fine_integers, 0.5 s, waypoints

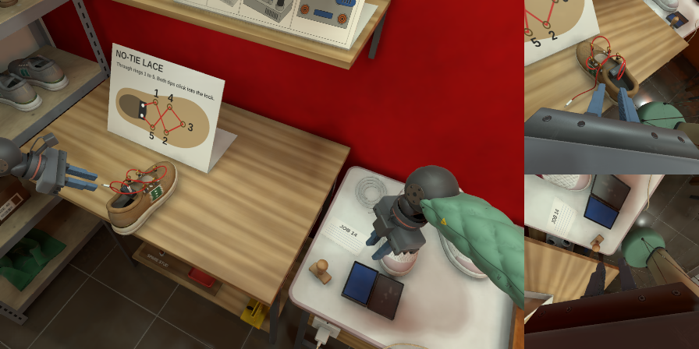R 570 -431 196, -11 24 -96, -90 -44 0, 24. L 605 292 162, 35 -62 -70, -87 -48 -1, 24. Base. Camera 151 -287 928, 60 16 -79, 24 -97 -1
56956,-43069,19606,-25314,15735,3363,2368,60516,29207,16200,22299,-13209,9410,2417,0,0,0

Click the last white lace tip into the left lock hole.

57045,-43056,19562,-25309,15734,3372,2368,66541,34651,9883,21703,-20523,2435,2417,-6,3,2
